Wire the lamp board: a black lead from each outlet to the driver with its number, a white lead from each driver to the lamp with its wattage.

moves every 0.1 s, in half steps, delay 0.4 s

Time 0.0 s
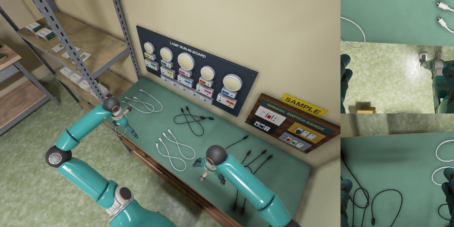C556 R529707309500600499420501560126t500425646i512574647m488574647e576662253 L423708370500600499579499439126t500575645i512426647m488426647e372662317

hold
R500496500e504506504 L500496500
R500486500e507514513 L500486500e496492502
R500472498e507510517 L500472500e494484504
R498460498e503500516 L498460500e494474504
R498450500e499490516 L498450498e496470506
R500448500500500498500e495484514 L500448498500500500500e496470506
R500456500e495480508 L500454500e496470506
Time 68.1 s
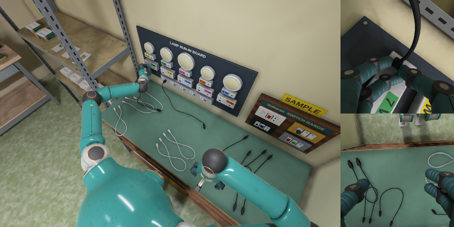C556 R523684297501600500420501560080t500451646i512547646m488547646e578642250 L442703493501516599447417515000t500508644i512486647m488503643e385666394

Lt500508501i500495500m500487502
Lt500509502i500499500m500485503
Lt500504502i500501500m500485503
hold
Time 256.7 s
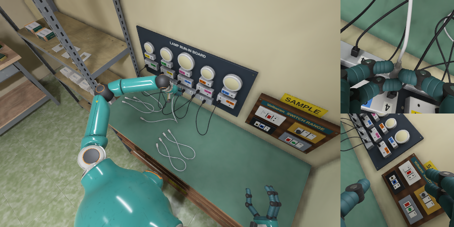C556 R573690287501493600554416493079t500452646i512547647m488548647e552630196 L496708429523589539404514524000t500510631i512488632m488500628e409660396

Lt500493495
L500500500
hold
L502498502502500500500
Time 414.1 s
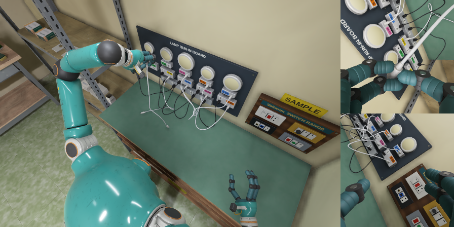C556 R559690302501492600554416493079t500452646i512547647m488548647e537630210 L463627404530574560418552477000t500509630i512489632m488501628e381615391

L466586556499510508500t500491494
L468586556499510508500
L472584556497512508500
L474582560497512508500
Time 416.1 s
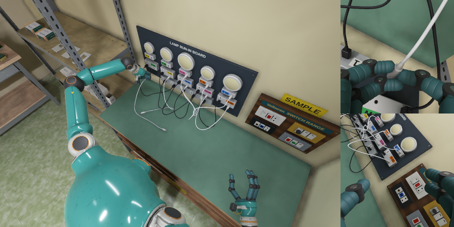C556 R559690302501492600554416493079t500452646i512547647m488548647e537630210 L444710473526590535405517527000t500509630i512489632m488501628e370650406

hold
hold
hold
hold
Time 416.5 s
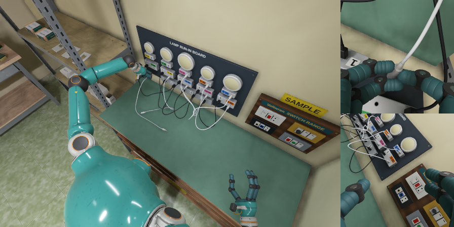C556 R559690302501492600554416493079t500452646i512547647m488548647e537630210 L444711474526590535405516528000t500509630i512489632m488501628e371651406

L507490513502498498500
L516478525502494498500
L522478530502494498500
L520482529502494498500
L516490525502496498500e530494504
L515494519502498498500e526494504
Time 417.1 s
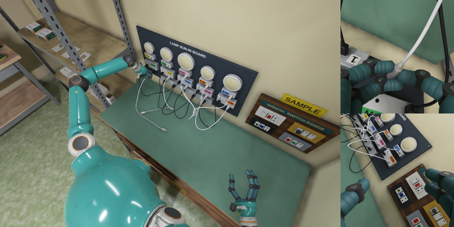C556 R559690302501492600554416493079t500452646i512547647m488548647e537630210 L446708477526590536405517526000t500509630i512489632m488501628e374650407

L511496517e520502503
L507498513
L504498506
hold
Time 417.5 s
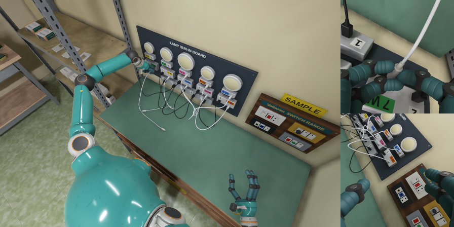C556 R559690302501492600554416493079t500452646i512547647m488548647e537630210 L450706483526589538404518524000t500509630i512489632m488501628e381650408

L500500500
hold
hold
hold
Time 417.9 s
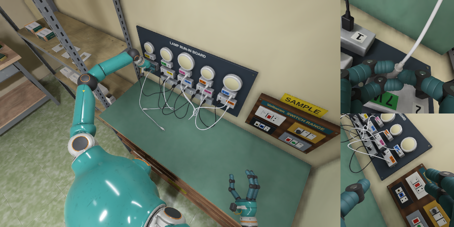C556 R559690302501492600554416493079t500452646i512547647m488548647e537630210 L451705484526589538404518524000t500509630i512489632m488501628e383651408

hold
hold
L502500502
L504500504
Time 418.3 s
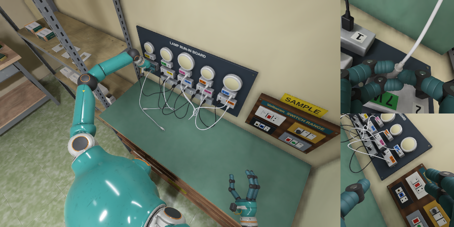C556 R559690302501492600554416493079t500452646i512547647m488548647e537630210 L451705484526589538404518524000t500509630i512489632m488501628e383651408

L506502506
L506500506
L506500506
L506498506502500500500
L506498506508500497500
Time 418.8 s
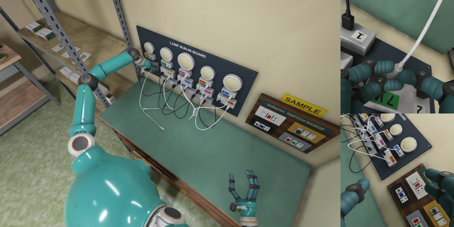C556 R559690302501492600554416493079t500452646i512547647m488548647e537630210 L452705485526589538404518524000t500509630i512489632m488501628e384651409

L504494504515500491500
L504492504519500489500t500490494i500514492
L506492506519500489500t500489493i500515491m500505497
L507492509519500489500t500487491i500516490m500506496
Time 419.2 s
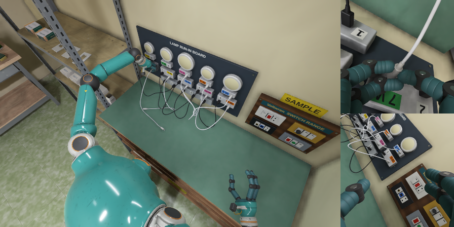C556 R559690302501492600554416493079t500452646i512547647m488548647e537630210 L453705486527588540405518524000t500509630i512489632m488501628e385651409

L509492509519500489500
Lm500505496
hold
L506492506502500496500
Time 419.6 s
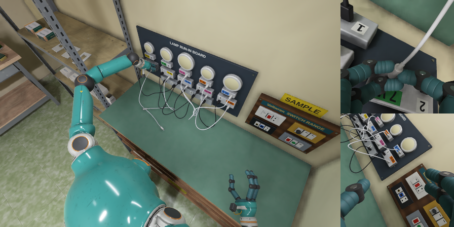C556 R559689301501492600554416493079t500452646i512547647m488548647e537630210 L453705487533579551406521527000t500509630i512489632m488502628e378651408

hold
hold
L507490511
L509490513
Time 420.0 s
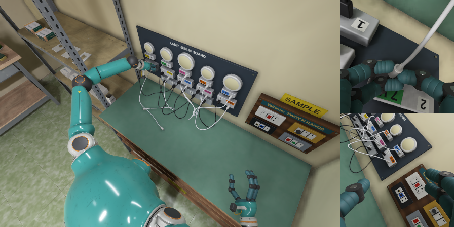C556 R559689301501492600554416493079t500452646i512547647m488548647e537630210 L453705487535576555407523528000t500509630i512489632m488502628e376651407

L511490515
L513490515i500515492
L513490515
hold
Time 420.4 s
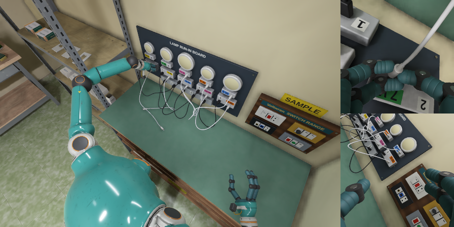C556 R559689301501492600554416493079t500452646i512547647m488548647e537630210 L453705487535576554407523528000t500509630i512489632m488502628e376651407

hold
hold
L507496509t500493495i500508496m500502498
L504500502502500498500t500500501i500501500m500499500
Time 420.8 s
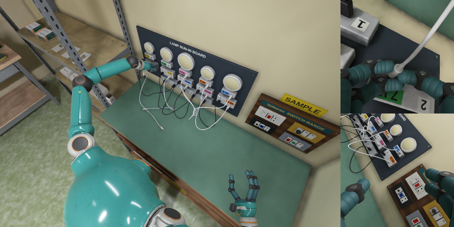C556 R559689301501492600554416493079t500452646i512547647m488548647e537630210 L453705487535576555407523528000t500509630i512489632m488502628e376652408

L502502500502506498500t500502500i500499500m500498500
L502502498504514496500t500503500i500497500m500497500
L500504496504520496500t500504500i500496500m500496500
L498504496504520498500t500508501i500493499m500487501
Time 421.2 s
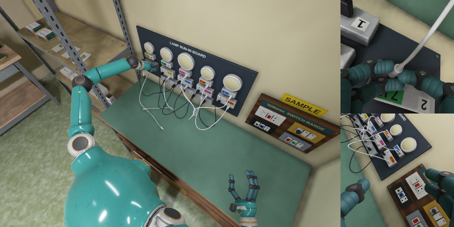C556 R559689301501492600554416493079t500452646i512547647m488548647e537630210 L453705487536575555407523529000t500510630i512489632m488502628e375652407

L498502498504512498500t500509500i500495499
Lt500505499i500498499m500487502
Lt500500499m500486503
Lm500487503
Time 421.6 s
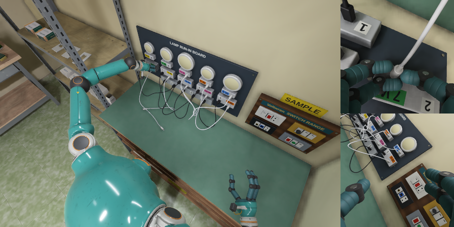C556 R559690302501492600554416493079t500452646i512547647m488548647e537630210 L454705486544573553412524541007t500515630i512485632m488497628e371653407

Lm500495501
L500498500m500501500
L500496500m500504500
L502496500t500495500i500505499m500504500
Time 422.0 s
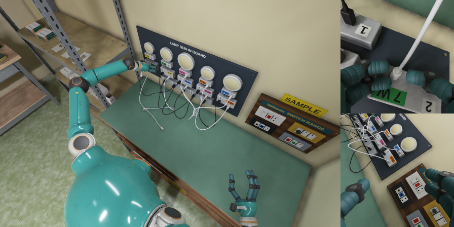C556 R559690302501492600554416493079t500452646i512547647m488548647e537630210 L454706486546572552413524543020t500519629i512482631m488481630e371653407

Li500506499m500505500
Lm500505500
Lt500497500i500505500m500505500
Lt500497500i500505500m500505500
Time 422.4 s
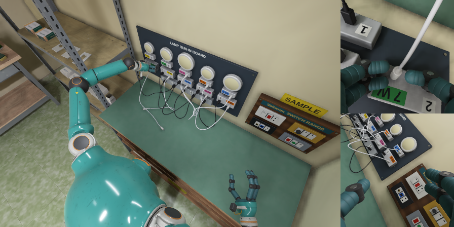C556 R559690302501492600554416493079t500452646i512547647m488548647e537630210 L454705486546572553413524543017t500517629i512483631m488483631e371653406

Lt500502500i500505500m500505500
Li500499500m500505500
Lt500497498i500502499m500501499
Lt500491495i500505497m500503497
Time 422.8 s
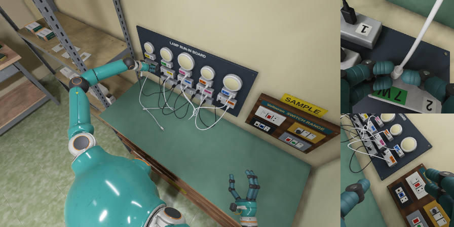C556 R559690302501492600554416493079t500452646i512547647m488548647e537630210 L454705486546572553413524543007t500513630i512489631m488488631e371653407

Lt500494497i500504498m500501498
Lt500496498m500502499
L500498502i500505498m500502500
L502496504t500496498
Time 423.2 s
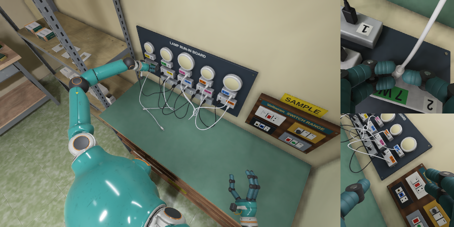C556 R559690302501492600554416493079t500452646i512547647m488548647e537630210 L454705486546572553413524543005t500513629i512490631m488491630e371653407

L504496504t500495497i500506497m500502499
L508496507500500500500t500494497m500502499
L509496509i500507497m500502499
L509496509t500493497m500502499
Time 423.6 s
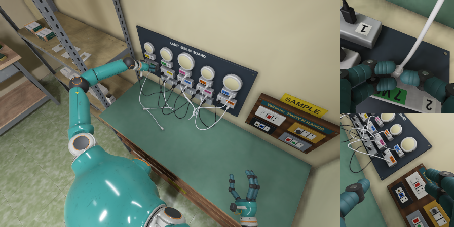C556 R559690302501492600554416493079t500452646i512547647m488548647e537630210 L454705487545572552413524543004t500512629i512490631m488493629e371653407

L511496511i500508497m500502499
L511496511i500508496
L511494511t500492496i500509496
Lm500501500
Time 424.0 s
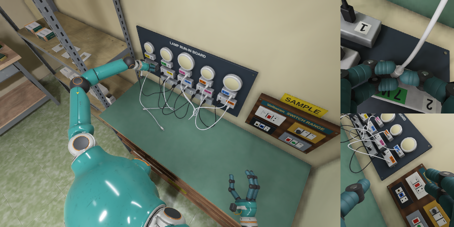C556 R559689301501492600554416493079t500452646i512547647m488548647e537630210 L454705487545572552413524542002t500512629i512490630m488495628e372653407

Lt500491495m500502500
hold
Lt500490494i500510495m500502499
L511496513
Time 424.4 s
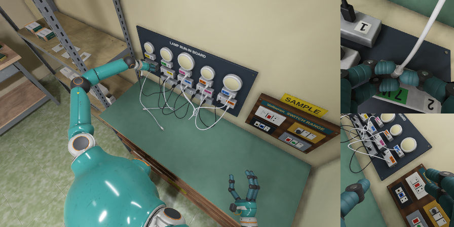C556 R559689301501492600554416493079t500452646i512547647m488548647e537630210 L454705487545573552413523543002t500512629i512490631m488496627e373654407

L513496515
Lt500489493i500511494m500502499
L511494513
L504498504
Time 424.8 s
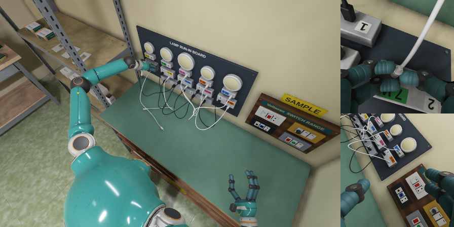C556 R559689301501492600554416493079t500452646i512547647m488548647e537630210 L454705487545572552413523543001t500511629i512490631m488497626e373654407

L498500496t500491495i500509496e494490498
L498500496t500497498i500504498m500499500
L498500496t500501500i500500499m500498500
Lt500503500i500498500m500496501
Lt500504500i500497500m500496501
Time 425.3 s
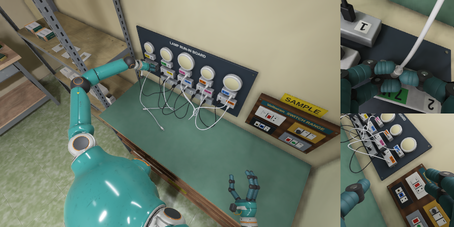C556 R559690302501492600554416493079t500452646i512547647m488548647e537630210 L454705487545572553413524543000t500511628i512489631m488499625e372653407

Lt500505500i500496500m500495501
Lt500506500i500495499m500490502
Lt500504500m500490503
Li500498500m500492503
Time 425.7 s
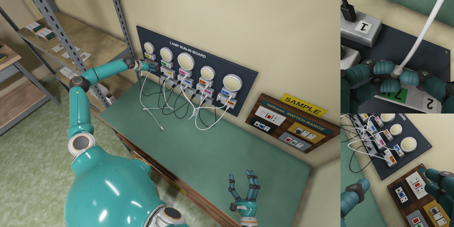C556 R559690302501492600554416493079t500452646i512547647m488548647e537630210 L454705487545572553413524543004t500513629i512488631m488496626e372652407

Lm500495502
L500498500t500503501i500497501m500494502
L496492496i500496500m500495501
L491484489
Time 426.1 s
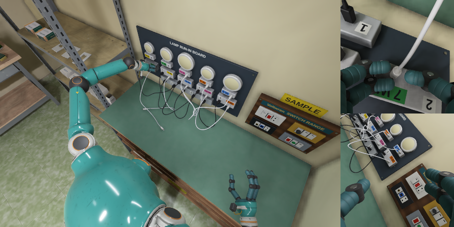C556 R559690302501492600554416493079t500452646i512547647m488548647e537630210 L454705487545572552413524543017t500519629i512483630m488487628e372652407

L485476483
L482468477t500501500m500499500
L474454468
L467442460
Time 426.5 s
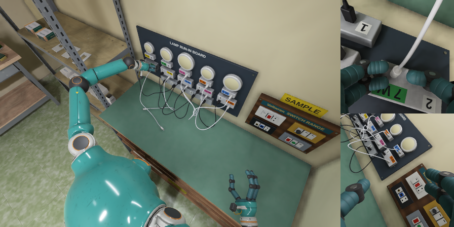C556 R559690302501492600554416493079t500452646i512547647m488548647e537630210 L453704486545572552413524543024t500521630i512480631m488481630e370651406

L463434455
L463432453
L467440460
L474454468
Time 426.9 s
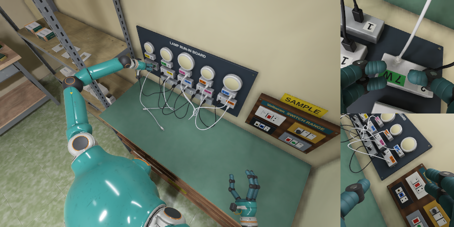C556 R559690302501492600554416493079t500452646i512547647m488548647e537630210 L448695480545572553413524543026t500522630i512479631m488479631e361647402

L487476483
hold
hold
hold
